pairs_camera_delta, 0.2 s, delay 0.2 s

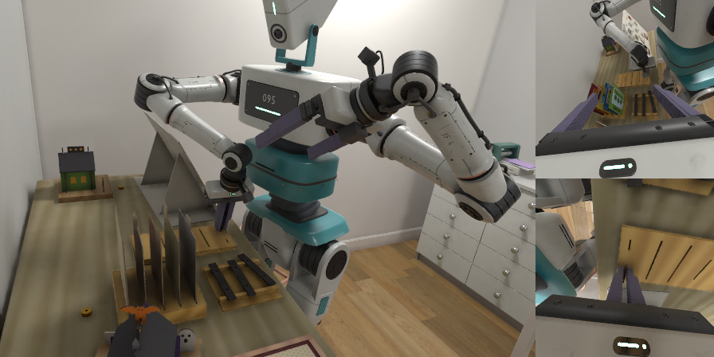R -140 139 1122, -24 75 62, -90 7 -44, 9. L 42 -60 715, -65 32 68, 74 10 66, 128. Base. Camera 1398, 10 -93 -36

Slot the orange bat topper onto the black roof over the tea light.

R: position x=+1 y=-15 z=-6 rotation rx=-0.1 ry=+0.0 rz=-0.1 grip=-9 | base forward=+0 left=+0 turn_left=+0.0
